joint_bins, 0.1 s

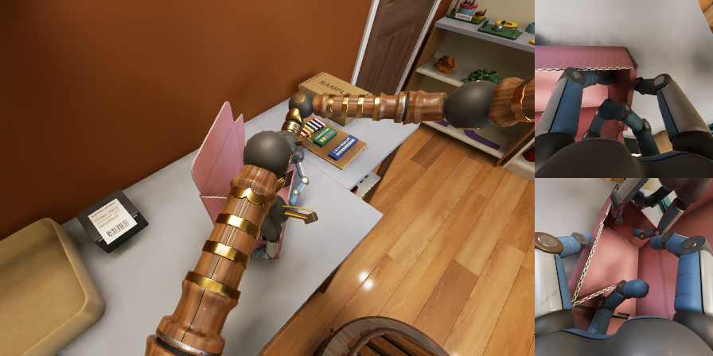R joints 42 49 -81 63 114 -80 -8, 676 -76 58, -26 85 -45, 96 29 0, 188, tips 0 -82 178, 72 0 179, -5 126 169, 26 0 113. L joints 33 48 -88 104 43 -108 53, 588 65 55, 4 16 -99, -98 21 0, 47, tips 0 24 179, 39 -1 177, 2 -43 178, 26 0 113. Torso joints 405. Base. Camera 379 229 623, 44 -46 -77, -73 -68 -1

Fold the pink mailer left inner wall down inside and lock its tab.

128 128 128 129 128 128 129 227 128 128 128 128 128 128 128 128 128 128 128 128 128 129 128 128 129 128 129 42 128 128 128 128 128 128 128 128 128 128 128 128 127 128 128 128
